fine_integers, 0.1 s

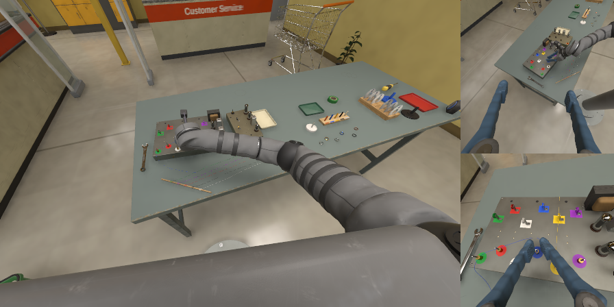R 617 136 70, 67 23 -71, 32 -95 0, 12. L 378 459 481, 53 -43 -73, -79 -57 -24, 124. Camera 93 -9 618, 59 -7 -80, -12 -99 0
61702,13571,6964,-27541,-4550,-11388,1200,37801,45865,48140,24506,-13915,10958,12400

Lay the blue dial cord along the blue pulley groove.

61709,13556,6954,-27547,-4551,-11386,1200,37781,45865,48150,24504,-13913,10965,12400
